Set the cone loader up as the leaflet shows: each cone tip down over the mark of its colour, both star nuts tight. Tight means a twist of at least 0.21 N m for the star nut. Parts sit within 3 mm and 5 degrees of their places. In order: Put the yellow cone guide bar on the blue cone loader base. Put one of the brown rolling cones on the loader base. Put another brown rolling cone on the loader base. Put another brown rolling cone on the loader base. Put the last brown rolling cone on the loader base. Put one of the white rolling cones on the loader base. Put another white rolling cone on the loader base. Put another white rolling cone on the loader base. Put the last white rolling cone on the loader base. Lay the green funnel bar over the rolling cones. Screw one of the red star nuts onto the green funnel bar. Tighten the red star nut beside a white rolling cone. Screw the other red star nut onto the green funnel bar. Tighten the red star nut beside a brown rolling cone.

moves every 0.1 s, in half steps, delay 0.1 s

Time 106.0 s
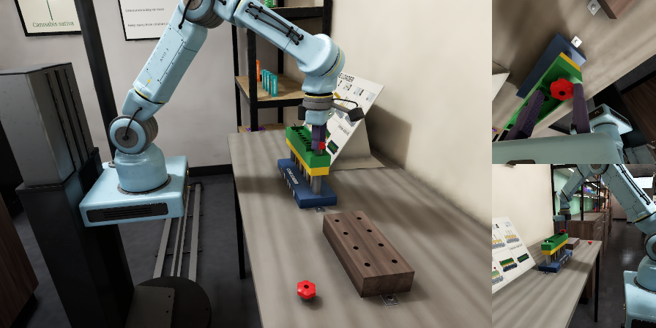C523 R541564419500600500456500410046e476480457

R513500488500420500500
R516500494500404500500
R518500499500394500500
R520500504499390501500
R521502508499388501500e500508467
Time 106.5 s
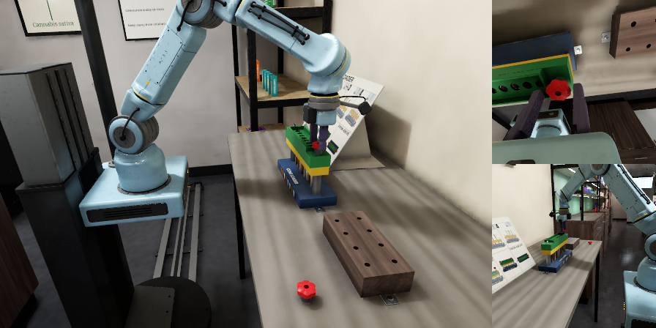C523 R544564418501600500536500407046e476481450

R516502512501388501500
R513500515501388501500
R512500519499388501500
R508500520499388501500
R502500520501388501500
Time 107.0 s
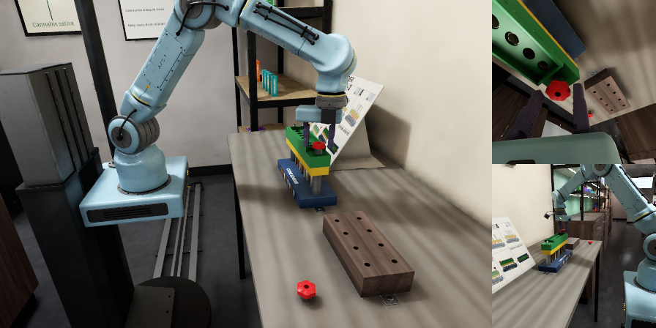C523 R548564422501600500599499486046e475482444

R496500520501388501500
R493500520500388500500e485494478
R489500518499388501500e484494477
R485502513499388501500
R482502513500388500500
